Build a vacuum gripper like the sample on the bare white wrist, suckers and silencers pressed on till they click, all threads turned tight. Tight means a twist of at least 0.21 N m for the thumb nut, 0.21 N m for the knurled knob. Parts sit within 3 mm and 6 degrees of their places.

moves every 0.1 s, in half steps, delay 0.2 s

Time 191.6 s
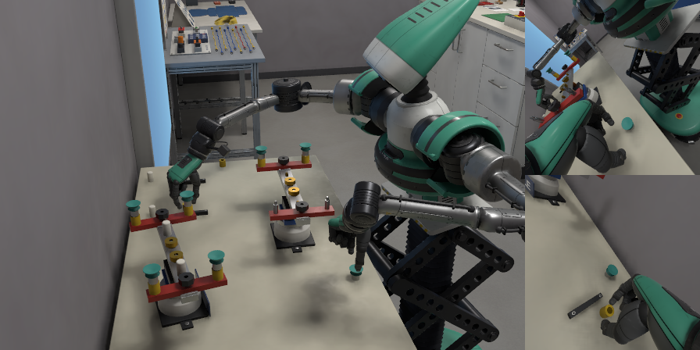C526 R443694594499600500419500441016t515524624i515566626m507543574r490540566l479539560e519641672 L548679501501600501510501401029t515484624i515423625m507457574r490460566l479461559e628633459

Rt500504500i501494500
Rt500504500i501493500
Rt500501500i500497499
R502500500t500507498i501492497m500500499r500501499l500500499
R502498500t501514496i502486494m500500497r500500497l501500497
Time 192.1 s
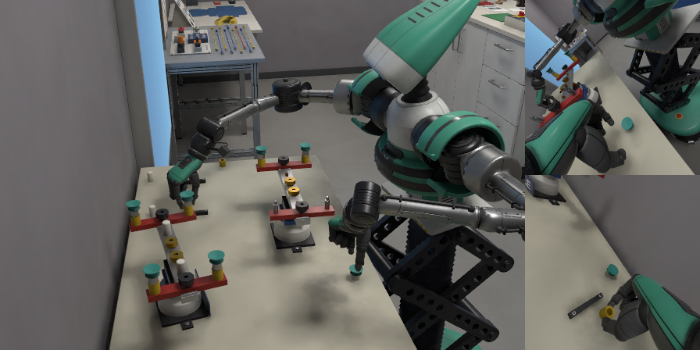C526 R443694593499600500419499441009t515528625i516559627m507543574r490540566l479539560e519641672 L548679501501600501510501401029t515484624i515423625m507457574r490460566l479461559e628633459

R502480498t502518494i503484493
R507458492m500500497r500500497l501501497
R522438473500502500500t502518495i503484494m500500497r500500497l501500497
R537432452500504500500i503483494m500500497
R552432435500504500500m500500497r500500497l500500498
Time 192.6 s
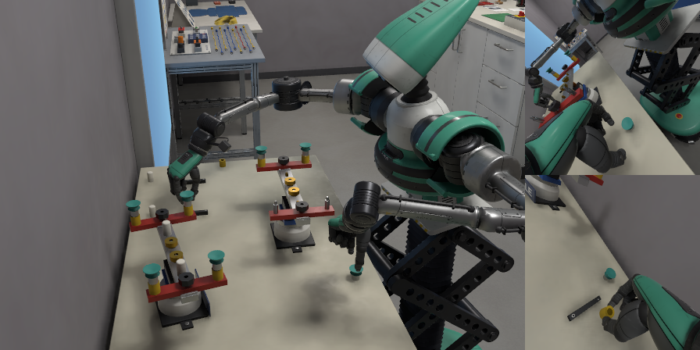C526 R444689592499600500419499441007t515529624i516558625m507544570r490540562l479539556e519640672 L548679501501600501510501401029t515484624i515423625m507457574r490460566l479461559e628633459

R561440426500506500500e486470475
R563444420500506498500m500500497r500501497l500500498e484468469
R563446420500506498500e481470461
R565450420m500500497l500501498e481476457
R565450418500504500500e481474451
